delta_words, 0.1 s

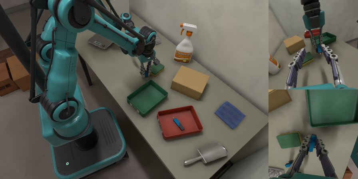R 58 760 675, 1 100 -2, -91 0 -41, 17. L 36 701 789, 38 26 -88, -92 0 -40, 58. Camera 1583, -1 81 59, 100 1 0

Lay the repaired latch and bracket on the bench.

R left 6 down 41 away 1 tipnear 1 close 17 L left 6 up 1 away 37 tipaway 0
